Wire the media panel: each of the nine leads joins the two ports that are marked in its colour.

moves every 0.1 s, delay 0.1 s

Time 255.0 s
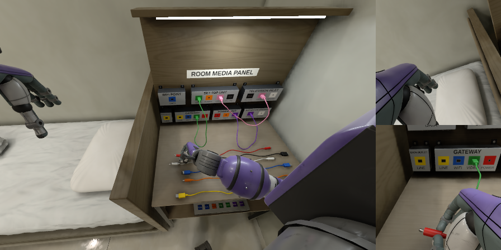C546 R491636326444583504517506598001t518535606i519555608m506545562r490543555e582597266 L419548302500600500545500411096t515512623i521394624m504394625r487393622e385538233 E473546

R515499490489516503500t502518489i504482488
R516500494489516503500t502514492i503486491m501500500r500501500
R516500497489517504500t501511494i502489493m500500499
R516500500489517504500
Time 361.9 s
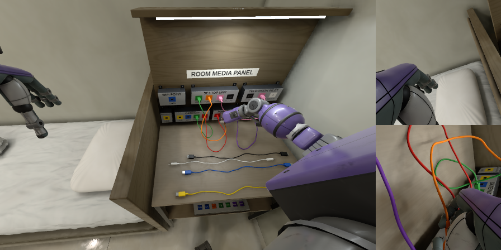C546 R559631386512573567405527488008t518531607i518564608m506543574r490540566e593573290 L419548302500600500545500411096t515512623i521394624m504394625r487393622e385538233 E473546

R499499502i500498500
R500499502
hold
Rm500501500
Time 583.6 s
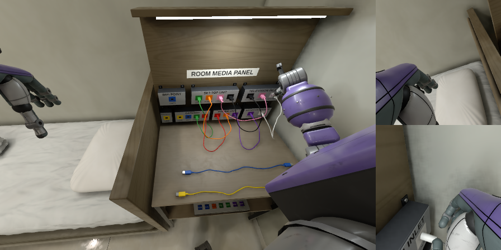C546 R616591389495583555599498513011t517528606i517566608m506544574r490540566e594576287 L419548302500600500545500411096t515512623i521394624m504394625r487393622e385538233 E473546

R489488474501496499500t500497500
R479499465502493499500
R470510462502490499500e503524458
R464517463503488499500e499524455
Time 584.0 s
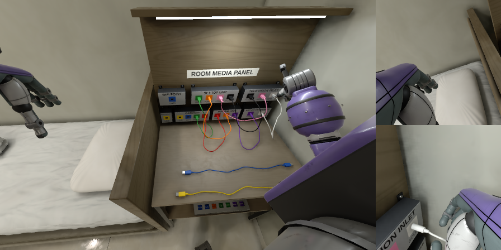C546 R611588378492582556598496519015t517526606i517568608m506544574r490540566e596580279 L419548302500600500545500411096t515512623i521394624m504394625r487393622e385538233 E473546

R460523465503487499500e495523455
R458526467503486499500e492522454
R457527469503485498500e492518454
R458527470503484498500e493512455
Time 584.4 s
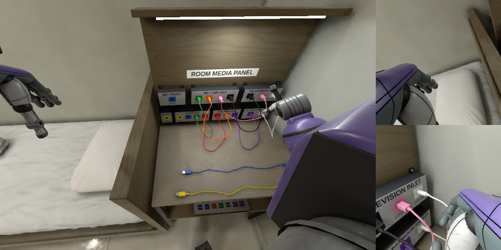C546 R594598364483580558593493537016t517526606i517568608m506544574r490540566e594590261 L419548302500600500545500411096t515512623i521394624m504394625r487393622e385538233 E473546

R458528471503482498500e495508454
R459529472503481498500e497503456
R460529472502480498500
R462528474501480497500
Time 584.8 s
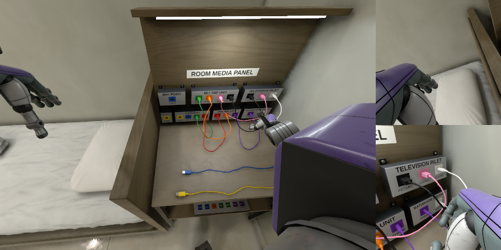C546 R575610351470578555578487561016t517526606i517568608m506544574r490540566e592593239 L419548302500600500545500411096t515512623i521394624m504394625r487393622e385538233 E473546

R463530475500479497500
R464530475500479498500e507489477
R466530476499480498500e510487484
R466531475498480498500
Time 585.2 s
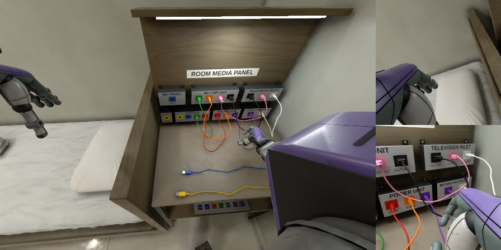C546 R561621341460579546560484579016t517526606i517568608m506544574r490540566e593591230 L419548302500600500545500411096t515512623i521394624m504394625r487393622e385538233 E473546

R464530475497480498500
R463528474497480498500
R459524472496480498500
R456520471496481499500
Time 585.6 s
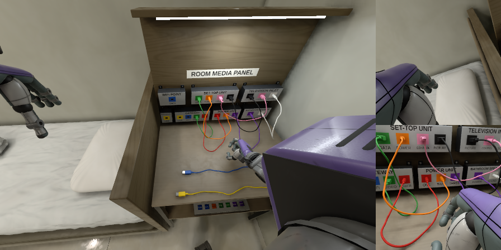C546 R546633330452582531535486593016t517526606i517568608m506544574r490540566e596587227 L419548302500600500545500411096t515512623i521394624m504394625r487393622e385538233 E473546

R452513472496483499500e505499511
R450508472496484500500e502502513
R450504473496485500500
R452502474496487500500
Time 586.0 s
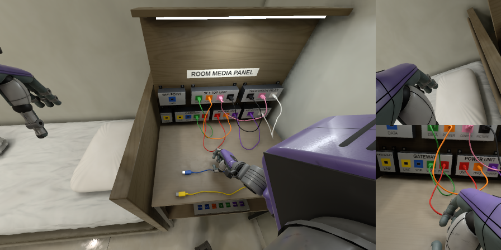C546 R523638317448584513510491599016t517526606i517568608m506544574r490540566e597587231 L419548302500600500545500411096t515512623i521394624m504394625r487393622e385538233 E473546

R458503477497489500500
R465504482498491500500
R476508488499494500500
R484510492499497500500
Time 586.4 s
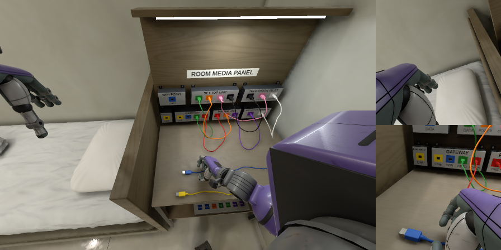C546 R509640309447585504498494600016t517526606i517568608m506544574r490540566e593591233 L419548302500600500545500411096t515512623i521394624m504394625r487393622e385538233 E473546

R493507496
hold
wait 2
R500500500
R496500502
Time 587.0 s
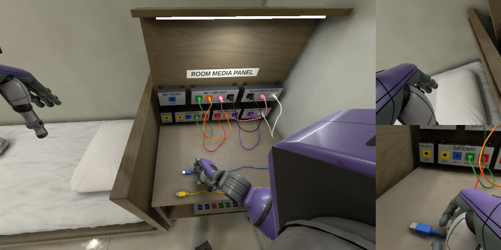C546 R507642308447585502496495600016t517526606i517568608m506544574r490540566e590593233 L419548302500600500545500411096t515512623i521394624m504394625r487393622e385538233 E473546

R488500507
R485502508
R487507505
R492511501
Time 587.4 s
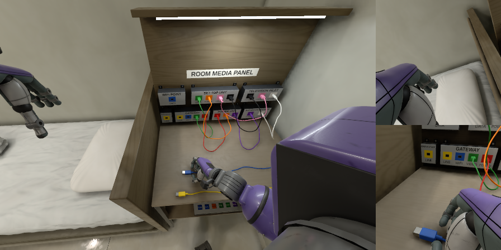C546 R503642310447585502496495600016t517526606i517568608m506544574r490540566e587596235 L419548302500600500545500411096t515512623i521394624m504394625r487393622e385538233 E473546

R497510500
R500506500
hold
R500502500
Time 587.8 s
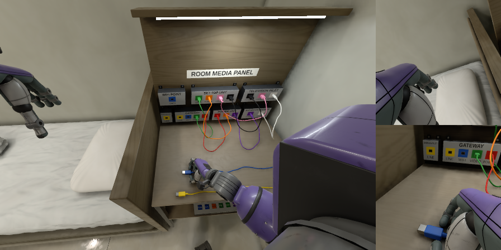C546 R501645310447585502496495600016t518526606i517568608m506544574r490540566e584598235 L419548302500600500545500411096t515512623i521394624m504394625r487393622e385538233 E473546

Rt499500501
hold
Rt499504501i500495500
hold
Ri500495500
Rt500503500i501495500
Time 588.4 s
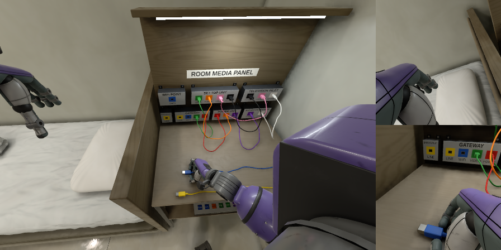C546 R501645310447585502496495600011t518528606i517564608m506544574r490540566e584598235 L419548302500600500545500411096t515512623i521394624m504394625r487393622e385538233 E473546

Ri501495500
Rt499502500i501495500
Rt499503501i501495500
Rt499500500i500499499
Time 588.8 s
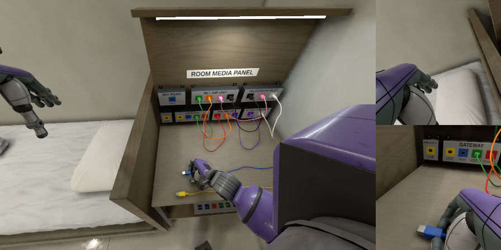C546 R501646310447585502496495600006t519531606i519559609m506544574r490540566e584598235 L419548302500600500545500411096t515512623i521394624m504394625r487393622e385538233 E473546

Rt500505498i501495496m500500499r500500499
Rt500510495i502489493m500500497r500500497
Rt501516493i503485491
Rm500500497r500500497
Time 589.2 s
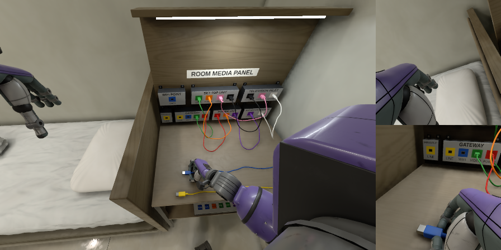C546 R501646310447585502496495600004t519532606i519559608m506544572r490540564e584598235 L419548302500600500545500411096t515512623i521394624m504394625r487393622e385538233 E473546

Rm500500497r500500497
Ri503484491m500500497
Rt500515492m500500497r500500497
hold
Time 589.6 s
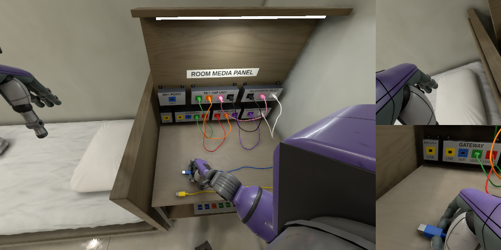C546 R501646310447585502496495600004t519532606i519559608m506544568r490540560e584598235 L419548302500600500545500411096t515512623i521394624m504394625r487393622e385538233 E473546

Rm500500497r500501497
hold
R500496501t501522486i503478484m500500497
R499486504t502527481i505474478m500501498r500501499e505498508
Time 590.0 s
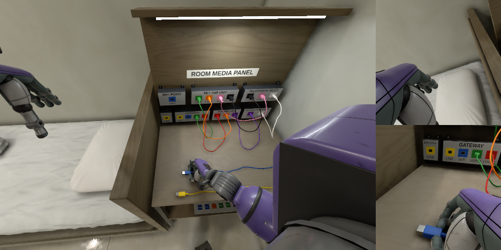C546 R501645310447585502496495600004t519533606i520559609m506544565r490541557e584598235 L419548302500600500545500411096t515512623i521394624m504394625r487393622e385538233 E473546

R497475513499503500500t503526482i505474479m500501498r500501499
R495471526498509500500t502523485i505476483m500501498r500501498
R493473536497514499500t501519489i504480487m500501497r500501498
R492480540496518498500t500515491i504483490r500501498
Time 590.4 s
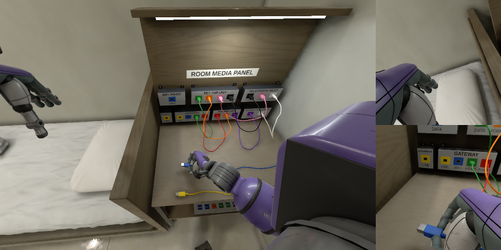C546 R500636317447585505504497600004t520533607i518559609m506545563r490542556e583599240 L419548302500600500545500411096t515512623i521394624m504394625r487393622e385538233 E473546

R492489536496519497500t500514491i504484490r500501499
R492493533496520497500t500516490i504483489m500500501e453517518
R493496529497520497500t500519489i504480487r500500501e460511521
R493497526498521496500t501521486i505478484e469506527
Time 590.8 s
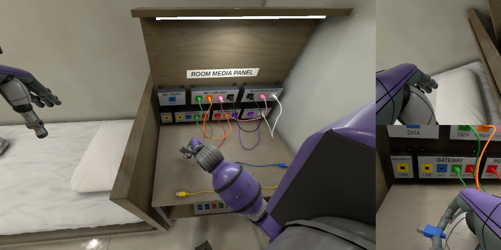C546 R497631332453587514531502595005t520533607i518559609m506545562r490543555e565607247 L419548302500600500545500411096t515512623i521394624m504394625r487393622e385538233 E473546

R494499524499520496500e477501530
R495499523500520496500t501517490i504482488m500500499r500501499e481499532
R495500522501520497500t500516491i503483489r500500499e482497532
R496500521502521497500m500499500e480496530
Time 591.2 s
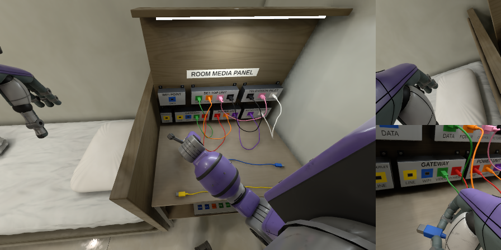C546 R495631344464590526560500580005t519533607i518559609m506545561r490544555e552608262 L419548302500600500545500411096t515512623i521394624m504394625r487393622e385538233 E473546

R496500521502521497500m500500501r500500501e477494528
R496500520502520497500t500514492i503484490r500500501e476493526
R497500521503520497500e473493522
R498501521503520498500
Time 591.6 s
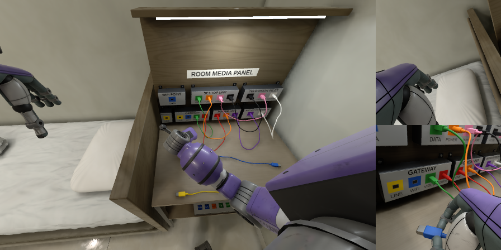C546 R494631353478590538581495559005t519533607i518559609m506545562r490544555e542605273 L419548302500600500545500411096t515512623i521394624m504394625r487393622e385538233 E473546

R499501521503519498500
R502500523504520498500
R506499525504520498500
R510498525504520499500
